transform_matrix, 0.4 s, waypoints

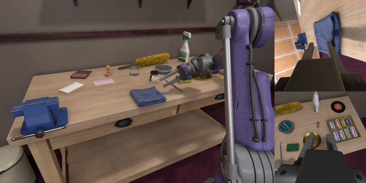R 412 -427 1282, 62 -33 -71, -47 -88 0, 32. L 448 9 964, 38 80 -47, -17 -44 -88, 35. Camera -99 538 1307, 74 -48 -47, -54 -84 1
right matrix: 0.626 -0.467 0.625 0.412 -0.332 -0.884 -0.329 -0.427 0.706 -0.002 -0.708 1.282; gripper: 0.032
left matrix: 0.909 -0.174 0.380 0.448 -0.417 -0.436 0.797 0.009 0.027 -0.883 -0.469 0.964; gripper: 0.035

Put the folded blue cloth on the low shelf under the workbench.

right matrix: 0.626 -0.467 0.625 0.412 -0.332 -0.884 -0.329 -0.426 0.706 -0.001 -0.708 1.282
left matrix: 0.782 -0.357 0.511 0.425 -0.624 -0.448 0.641 0.013 0.000 -0.820 -0.573 0.972
